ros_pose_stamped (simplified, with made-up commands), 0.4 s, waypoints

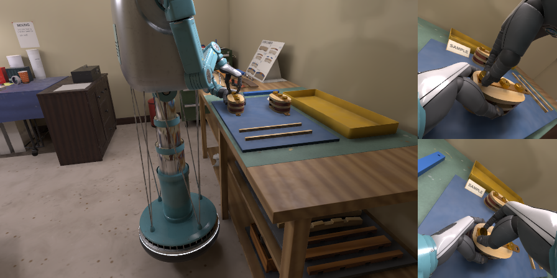R 351 -28 951, 0 0 -100, 82 -57 0, 11, tips 16 28 125, 15 64 126, 7 44 65. L 340 -62 901, -25 -92 -31, -97 24 6, 71, tips 16 -3 125, 22 -90 125, 5 -87 125. Base. Camera -218 -1164 1266, 32 85 -41, 93 -37 -5
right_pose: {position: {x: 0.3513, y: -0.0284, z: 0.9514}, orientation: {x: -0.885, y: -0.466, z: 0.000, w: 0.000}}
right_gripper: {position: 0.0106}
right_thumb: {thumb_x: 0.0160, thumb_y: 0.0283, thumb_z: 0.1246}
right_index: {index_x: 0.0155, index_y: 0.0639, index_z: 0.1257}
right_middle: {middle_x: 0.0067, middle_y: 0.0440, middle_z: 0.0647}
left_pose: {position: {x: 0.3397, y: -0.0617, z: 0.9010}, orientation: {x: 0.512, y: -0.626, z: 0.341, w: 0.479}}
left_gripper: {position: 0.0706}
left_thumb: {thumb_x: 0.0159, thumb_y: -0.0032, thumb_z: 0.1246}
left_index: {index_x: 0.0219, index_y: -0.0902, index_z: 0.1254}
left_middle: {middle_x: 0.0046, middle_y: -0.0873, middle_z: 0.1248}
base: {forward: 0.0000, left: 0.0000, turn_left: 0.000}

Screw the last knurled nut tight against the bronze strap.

right_pose: {position: {x: 0.3514, y: -0.0283, z: 0.9514}, orientation: {x: -0.882, y: -0.471, z: 0.002, w: 0.000}}
right_gripper: {position: 0.0158}
right_thumb: {thumb_x: 0.0159, thumb_y: 0.0244, thumb_z: 0.1244}
right_index: {index_x: 0.0154, index_y: 0.0676, index_z: 0.1259}
right_middle: {middle_x: 0.0067, middle_y: 0.0440, middle_z: 0.0652}
left_pose: {position: {x: 0.3403, y: -0.0614, z: 0.8994}, orientation: {x: 0.515, y: -0.624, z: 0.338, w: 0.481}}
left_gripper: {position: 0.0559}
left_thumb: {thumb_x: 0.0199, thumb_y: -0.0241, thumb_z: 0.1236}
left_index: {index_x: 0.0213, index_y: -0.0753, index_z: 0.1254}
left_middle: {middle_x: 0.0026, middle_y: -0.0833, middle_z: 0.1248}
base: {forward: 0.0003, left: -0.0002, turn_left: -0.001}
